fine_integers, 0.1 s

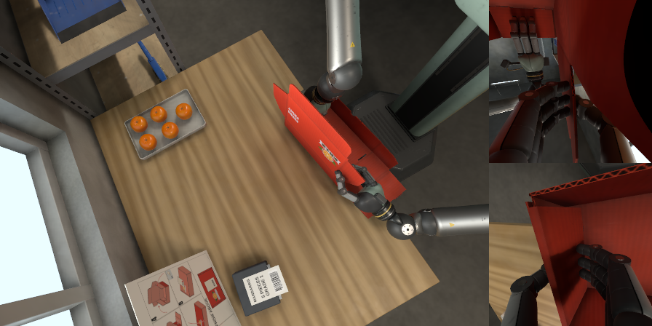R 529 -126 823, 3 -26 -96, -7 96 -26, 21, tips 0 -20 145, 23 18 145, 0 19 145, -23 20 145. L 591 135 918, 31 -92 23, 94 33 6, 0, tips 0 8 143, 23 -9 146, 0 -7 145, -23 -5 144. Base. Camera 861 210 1716, -4 -29 -96, -87 47 -11
52937,-12638,82252,-1105,30883,-4155,2124,0,-2005,14469,2303,1770,14490,0,1889,14494,-2303,2016,14525,59140,13533,91773,8557,11209,-9940,0,0,843,14254,2303,-947,14558,0,-693,14466,-2303,-474,14375,0,0,0

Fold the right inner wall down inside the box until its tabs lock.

52831,-12902,81772,-987,31049,-3641,597,0,195,13469,2303,870,14291,0,889,14294,-2303,916,14325,59152,13597,91751,8557,11206,-9900,0,0,-1226,13061,2303,692,13802,0,516,13891,-2303,526,13875,-11,1,-1
